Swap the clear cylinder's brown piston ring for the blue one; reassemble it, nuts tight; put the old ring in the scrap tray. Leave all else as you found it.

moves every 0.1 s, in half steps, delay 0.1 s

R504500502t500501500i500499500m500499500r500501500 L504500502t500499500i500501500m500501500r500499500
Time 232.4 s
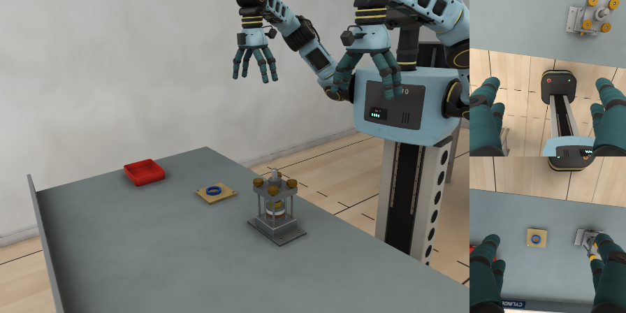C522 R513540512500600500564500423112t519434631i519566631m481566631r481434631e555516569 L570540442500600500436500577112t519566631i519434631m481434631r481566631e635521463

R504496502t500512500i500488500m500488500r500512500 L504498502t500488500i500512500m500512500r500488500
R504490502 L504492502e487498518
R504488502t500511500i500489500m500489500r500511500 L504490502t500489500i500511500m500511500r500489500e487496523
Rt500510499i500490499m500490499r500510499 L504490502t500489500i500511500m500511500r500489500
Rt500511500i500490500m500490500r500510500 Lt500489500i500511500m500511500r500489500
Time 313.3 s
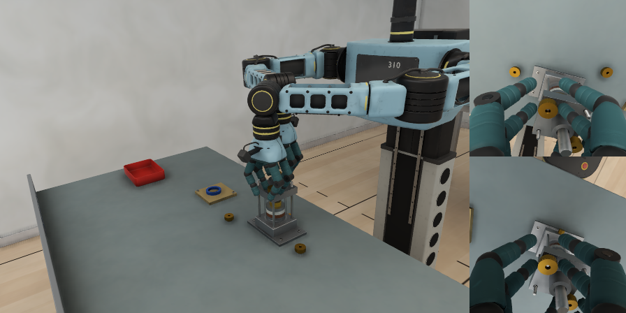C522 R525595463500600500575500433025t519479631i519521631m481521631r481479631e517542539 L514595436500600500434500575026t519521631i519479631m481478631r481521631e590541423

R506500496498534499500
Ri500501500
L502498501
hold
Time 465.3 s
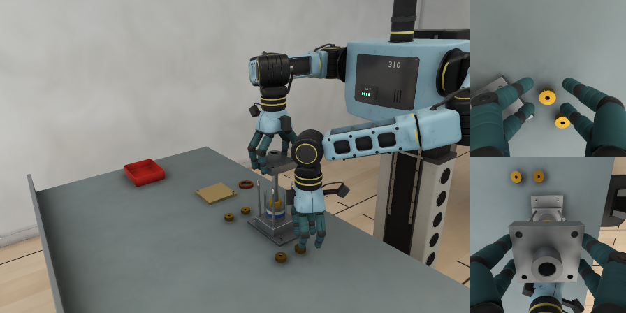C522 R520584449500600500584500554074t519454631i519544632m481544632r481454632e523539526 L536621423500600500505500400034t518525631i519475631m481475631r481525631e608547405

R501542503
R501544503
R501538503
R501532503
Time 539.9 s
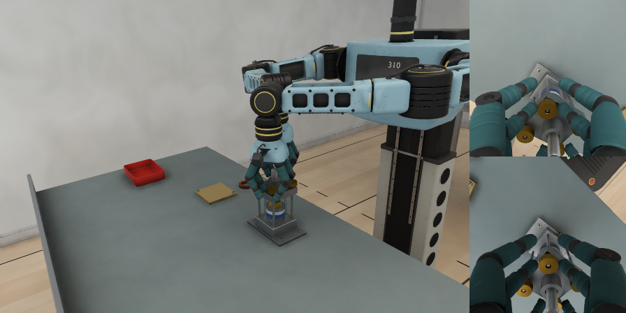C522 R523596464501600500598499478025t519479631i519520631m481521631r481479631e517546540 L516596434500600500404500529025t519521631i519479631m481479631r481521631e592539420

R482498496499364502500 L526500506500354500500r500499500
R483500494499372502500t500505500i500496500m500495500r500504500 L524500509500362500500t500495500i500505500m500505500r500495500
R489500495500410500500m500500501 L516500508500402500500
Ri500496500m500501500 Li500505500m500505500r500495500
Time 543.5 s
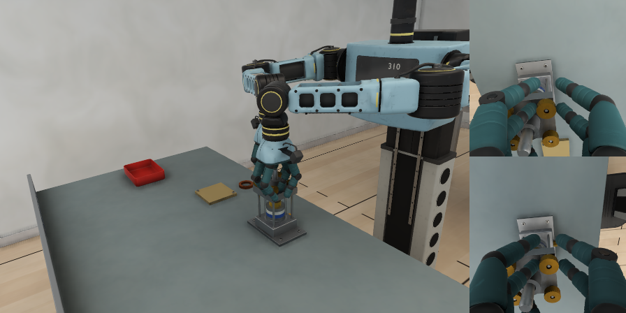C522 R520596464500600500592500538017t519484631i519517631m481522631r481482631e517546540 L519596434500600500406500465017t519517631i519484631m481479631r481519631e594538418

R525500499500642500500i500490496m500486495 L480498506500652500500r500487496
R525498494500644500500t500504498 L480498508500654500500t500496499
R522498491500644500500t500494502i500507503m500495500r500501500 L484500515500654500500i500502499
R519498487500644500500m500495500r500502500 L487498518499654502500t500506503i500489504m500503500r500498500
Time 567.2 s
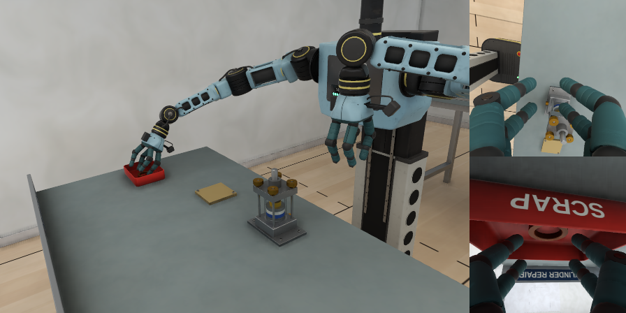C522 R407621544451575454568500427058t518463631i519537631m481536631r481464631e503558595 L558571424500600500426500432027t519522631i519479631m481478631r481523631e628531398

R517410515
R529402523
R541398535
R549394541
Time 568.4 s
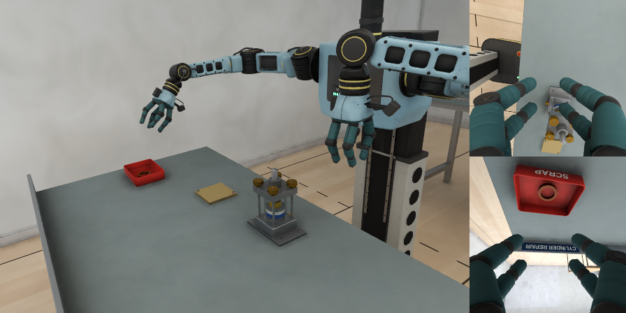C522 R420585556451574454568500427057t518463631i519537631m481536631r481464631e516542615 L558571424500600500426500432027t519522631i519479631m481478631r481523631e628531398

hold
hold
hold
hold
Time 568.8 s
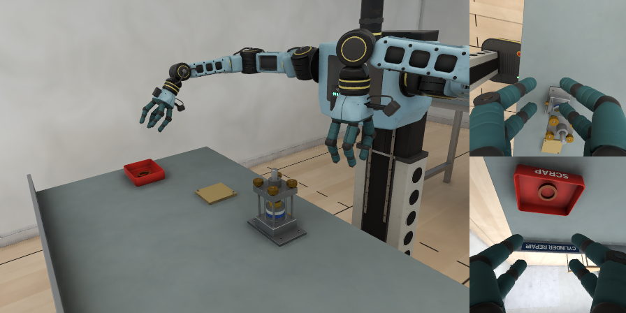C522 R420585556451574454568500427057t518463631i519537631m481536631r481464631e516542615 L558571424500600500426500432027t519522631i519479631m481478631r481523631e628531398

hold
hold
hold
hold
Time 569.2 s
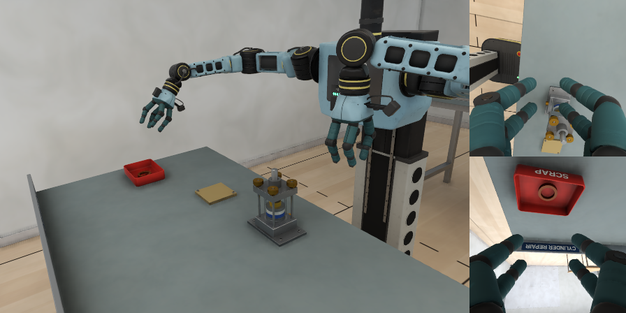C522 R420585556451574454568500427057t518463631i519537631m481536631r481464631e516542615 L558571424500600500426500432027t519522631i519479631m481478631r481523631e628531398

done
